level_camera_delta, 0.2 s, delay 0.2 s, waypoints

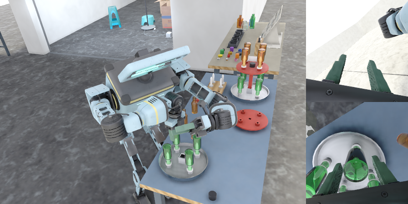R 27 865 1013, 1 100 -1, 64 0 77, 60. L 23 645 778, -94 -10 -34, -29 76 58, 44. Base. Camera 995, -6 54 84, 99 11 0

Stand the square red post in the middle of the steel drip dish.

R500421501500500500500 L499454501500500500500 B500500500
